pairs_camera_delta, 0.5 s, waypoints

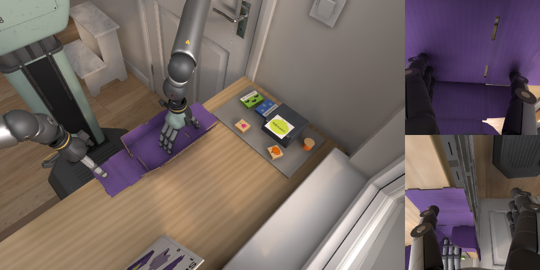R -364 85 884, 24 44 86, -65 -59 48, 122, tips 0 -70 147, 23 70 148, 0 70 148, -23 70 148. L -76 4 972, 2 63 78, 74 -53 41, 126, tips 0 75 145, 23 -78 145, 0 -74 146, -23 -75 146. Base. Camera 1608, 5 -56 -83

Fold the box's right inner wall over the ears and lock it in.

R: position x=-48 y=-43 z=+44 rotation rx=+3.9 ry=+20.5 rz=-12.1 grip=-9 thumb thumb_x=+0 thumb_y=+4 thumb_z=-1 index index_x=+0 index_y=-6 index_z=-1 middle middle_x=+0 middle_y=-6 middle_z=-1 ring ring_x=+0 ring_y=-6 ring_z=-1 | L: position x=-2 y=+3 z=+10 rotation rx=+0.3 ry=+0.7 rz=+0.5 grip=-1 thumb thumb_x=+0 thumb_y=-1 thumb_z=+0 index index_x=+0 index_y=+5 index_z=+3 middle middle_x=+0 middle_y=+1 middle_z=+0 ring ring_x=+0 ring_y=+0 ring_z=+0 | base forward=+0 left=+0 turn_left=+0.0
